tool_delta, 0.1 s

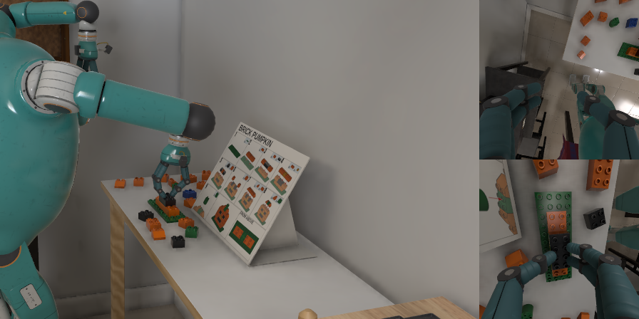R -182 623 1904, -16 98 -6, -90 -17 -40, 15, tips 0 -13 142, 12 19 146, -12 19 146. L -471 363 2171, -1 100 1, 57 1 -82, 55, tips 0 37 146, 12 -36 147, -12 -36 147. Base. Camera 681, 1 26 97, 100 -4 0

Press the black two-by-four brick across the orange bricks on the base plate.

R501505495499500500533t500477503i500516500m500516500 L500500499500500500501t500500500i500500500m500500500 B500500500
